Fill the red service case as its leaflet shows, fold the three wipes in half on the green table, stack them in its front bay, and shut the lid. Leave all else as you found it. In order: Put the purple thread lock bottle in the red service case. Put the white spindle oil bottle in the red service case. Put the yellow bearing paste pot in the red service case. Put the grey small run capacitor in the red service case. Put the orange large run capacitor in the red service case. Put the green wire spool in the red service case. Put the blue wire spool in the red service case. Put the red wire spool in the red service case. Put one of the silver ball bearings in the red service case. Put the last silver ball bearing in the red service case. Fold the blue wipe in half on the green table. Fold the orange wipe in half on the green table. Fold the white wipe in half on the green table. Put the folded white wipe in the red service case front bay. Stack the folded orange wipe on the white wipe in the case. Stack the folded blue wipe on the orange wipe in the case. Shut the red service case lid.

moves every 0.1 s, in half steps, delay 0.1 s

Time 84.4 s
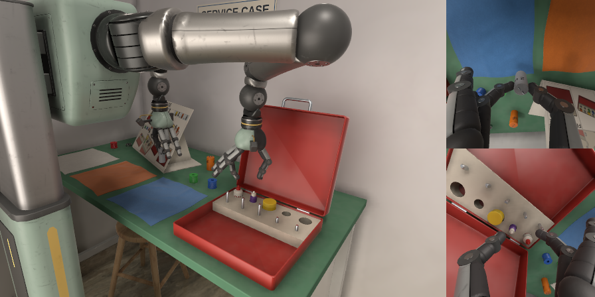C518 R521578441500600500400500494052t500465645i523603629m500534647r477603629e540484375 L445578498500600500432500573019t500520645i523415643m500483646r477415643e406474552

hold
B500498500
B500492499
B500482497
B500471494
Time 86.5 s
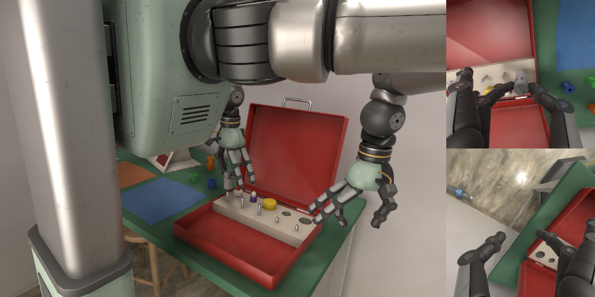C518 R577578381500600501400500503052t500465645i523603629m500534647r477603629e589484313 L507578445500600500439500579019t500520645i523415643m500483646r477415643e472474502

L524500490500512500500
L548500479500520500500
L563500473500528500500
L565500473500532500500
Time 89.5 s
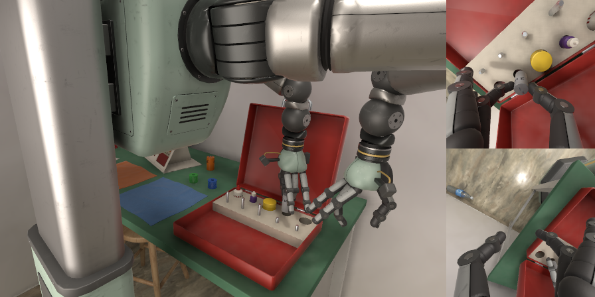C518 R577578381500600500400500503052t500465645i523603629m500534647r477603629e589484313 L551590433500600500484500599019t500520645i523415643m500483646r477415643e500483474

L498500497
hold
L497498499
hold
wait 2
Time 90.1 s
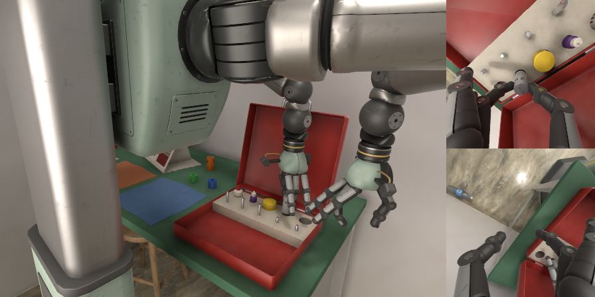C518 R577578381500600500400500503052t500465645i523603629m500534647r477603629e589484313 L551591432500600500484500599019t500520645i523415643m500483646r477415643e501483473

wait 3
L497500499
L497502499
L497502499
L498502501
L497502502
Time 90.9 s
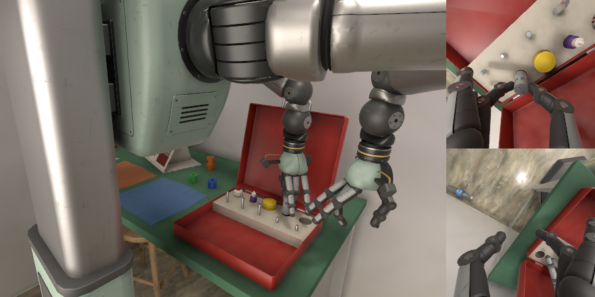C518 R577578381500600500400500503052t500465645i523603629m500534647r477603629e589484313 L551591431500600500484500599019t500520645i523415643m500483646r477415643e501484473

L496502500
L497502499t500491497i500499499m500512496r500499499
L497502499
L497502499i500500499r500500499
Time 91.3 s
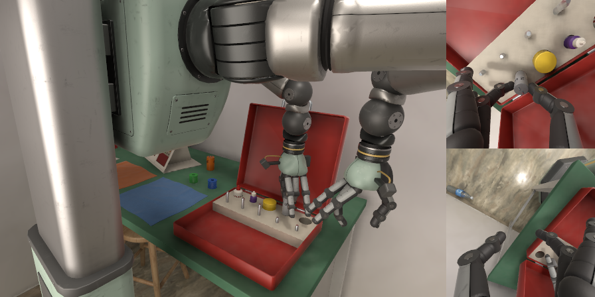C518 R577578381500600500400500503052t500465645i523603629m500534647r477603629e589484313 L551592431500600500484500599019t500520645i523415642m500483647r477415642e501484473

Li500502501r500502501
Li500504502r500504502
Li500505502r500505502
hold
Li500503501r500503501
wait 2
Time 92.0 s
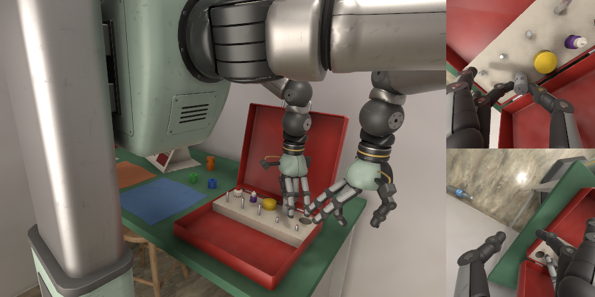C518 R577578381500600500400500503052t500465645i523603629m500534647r477603629e589484313 L551592431500600500484500599019t500520645i523421644m500483647r477421644e501485473

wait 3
L498504501
L498510501
L496514500
L495514499e503506494
L497512499e506502494
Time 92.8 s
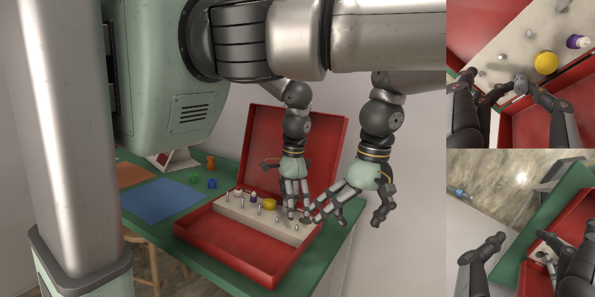C518 R577578381500600500400500503052t500465645i523603629m500534647r477603629e589484313 L551595432500600500484500599019t500520645i523421644m500483647r477421644e501486473

L497512499
L497510499
L497508499
hold
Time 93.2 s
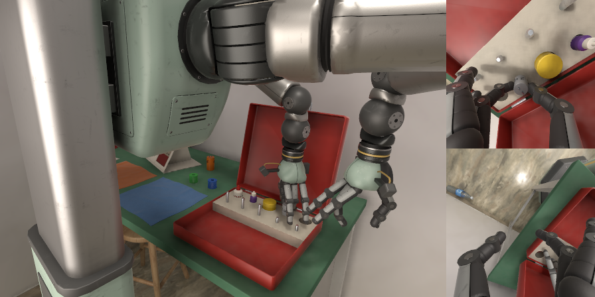C518 R577578381500600500400500503052t500465645i523603629m500534647r477603629e589484313 L551598431500600500484500599019t500520645i523421644m500483647r477421644e502487472

hold
hold
hold
hold
